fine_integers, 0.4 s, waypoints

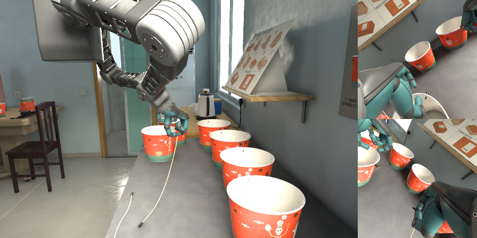R 324 -123 191, 1 0 -100, 94 33 1, 0, tips 18 39 105, 19 55 107, 7 45 63, -10 43 56. L 348 123 191, 0 0 -100, -96 29 0, 12, tips 17 -28 106, 17 -66 107, 7 -43 74, -10 -40 66. Base. Camera 101 -957 453, 26 94 -21, 96 -27 -2
32422,-12265,19093,18171,25536,69,0,1776,3859,10471,1877,5528,10705,680,4476,6313,-998,4269,5569,34802,12284,19114,18672,-25259,9,1181,1708,-2788,10620,1737,-6612,10750,667,-4327,7392,-996,-4000,6570,0,0,0

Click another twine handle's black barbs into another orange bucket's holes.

38402,-7109,24892,14317,27876,63,0,2055,5488,9422,2309,3819,9515,679,4384,6351,-996,4272,5562,34488,11083,18495,18752,-25253,40,1202,1706,-2784,10620,1762,-6624,10723,667,-4345,7349,-998,-4077,6499,-1,-1,-1
